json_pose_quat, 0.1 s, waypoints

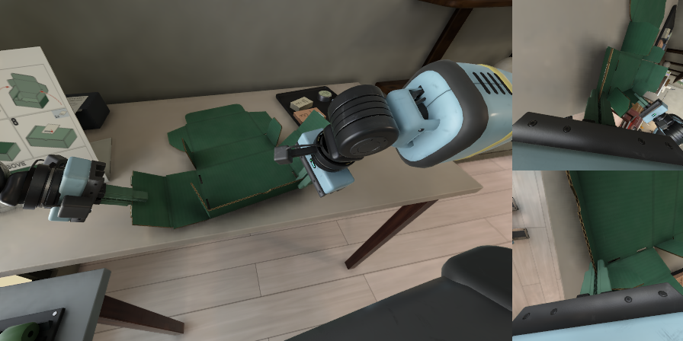R 469 -204 48, 32 6 -95, 94 9 32, 2. L 521 137 56, 9 -74 -67, 8 -67 74, 2. Base. Head -17 48. Camera 234 -23 395, 64 -20 -74, -29 -96 0
{"right": {"position": [0.469, -0.204, 0.048], "rotation": [0.101, 0.662, 0.731, 0.130], "gripper": 0.002}, "left": {"position": [0.521, 0.137, 0.056], "rotation": [0.405, 0.912, 0.052, 0.024], "gripper": 0.002}, "base": [0.000, 0.000, 0.000], "head": [-0.298, 0.839]}

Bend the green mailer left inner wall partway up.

{"right": {"position": [0.469, -0.207, 0.046], "rotation": [0.104, 0.663, 0.731, 0.121], "gripper": 0.000}, "left": {"position": [0.526, 0.105, 0.097], "rotation": [0.191, 0.980, 0.057, 0.011], "gripper": 0.000}, "head": [-0.299, 0.837]}
